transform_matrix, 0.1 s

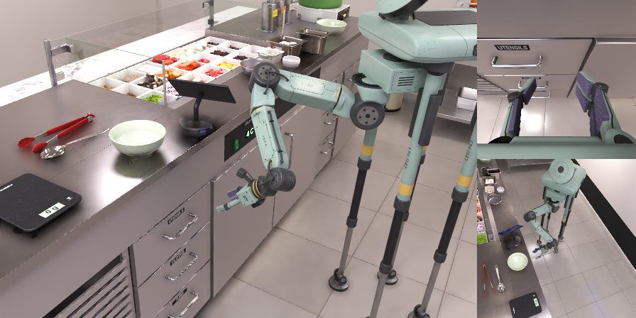R 717 50 708, 54 -54 -64, -71 -70 0, 72. Camera 1029 1302 1634, -23 -83 -50, -97 25 3
matrix: 0.451 -0.711 0.539 0.717 -0.459 -0.703 -0.543 0.050 0.765 -0.003 -0.644 0.708; gripper: 0.072

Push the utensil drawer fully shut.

done
